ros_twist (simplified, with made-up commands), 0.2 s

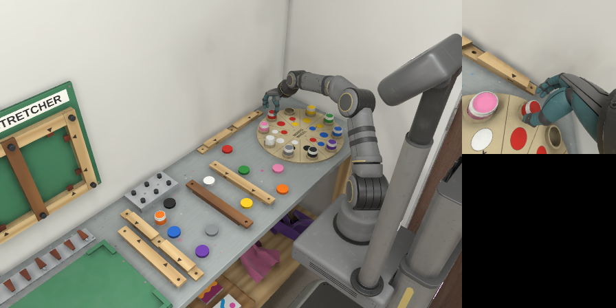R 606 -246 54, 4 6 -100, 97 -25 2, 48, tips 13 9 105, 18 70 105, 4 69 105. Base. Camera -224 878 1019, 52 -55 -65, -74 -68 -1

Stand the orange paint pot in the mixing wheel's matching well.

twist: {linear: {x: -0.027, y: 0.211, z: 0.063}, angular: {x: -0.03, y: 0.02, z: 0.17}}
gripper: {position: 0.050}
thumb: {thumb_x: 0.000, thumb_y: 0.000, thumb_z: 0.000}
index: {index_x: 0.000, index_y: 0.000, index_z: 0.000}
middle: {middle_x: 0.000, middle_y: 0.000, middle_z: 0.000}
cmd_vel: {linear: {x: 0.000, y: 0.000}, angular: {z: 0.00}}
